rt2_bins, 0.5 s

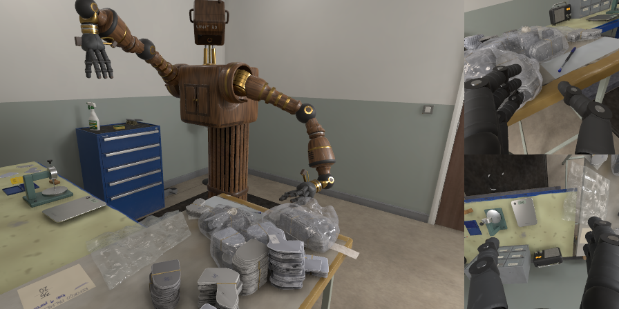R 684 3 566, -3 -1 -100, 2 100 -1, 126, tips 0 -75 145, 23 74 147, 0 74 147, -23 74 147. L 221 630 60, 93 -33 -17, -37 -88 -29, 55, tips 0 34 145, 23 -37 147, 0 -38 147, -23 -24 148. Camera 1193 1117 547, -74 -61 -26, -64 77 1

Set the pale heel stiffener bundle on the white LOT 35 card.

0 128 128 128 128 128 128 0 128 128 128 128 128 128 128 128 128 128 128 128 128 128 128 128 128 128 145 128 128 128 128 128 128 128 128 128 128 128 128
